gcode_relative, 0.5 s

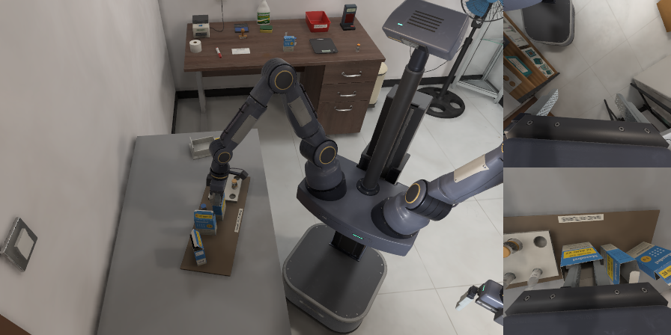R 392 -422 917, 22 5 -97, 84 49 22, 24. L 376 421 1088, 0 0 -100, 0 100 0, 110. Base. Camera 936 130 1930, -55 -40 -73, -59 81 0

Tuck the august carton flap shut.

T1 G91 G1 X-8.1 Y-1.9 Z44.5 A-1.9 B3.1 C0.1 S23.6
T2 G91 G1 X0.0 Y-0.1 Z0.0
